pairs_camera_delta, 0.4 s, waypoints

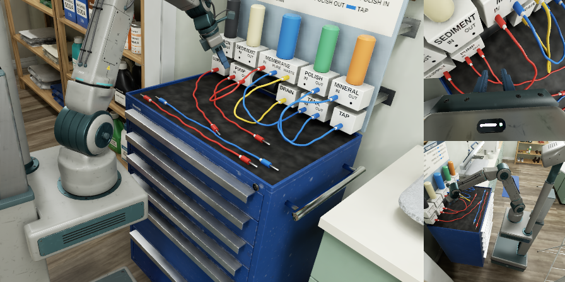R 46 -277 1357, 42 71 56, 22 53 -82, 29. Base. Camera 588, 8 -85 -51

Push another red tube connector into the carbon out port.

position x=+51 y=+61 z=-137 rotation rx=-2.6 ry=+24.2 rz=+14.6 | base forward=+0 left=+0 turn_left=+0.0
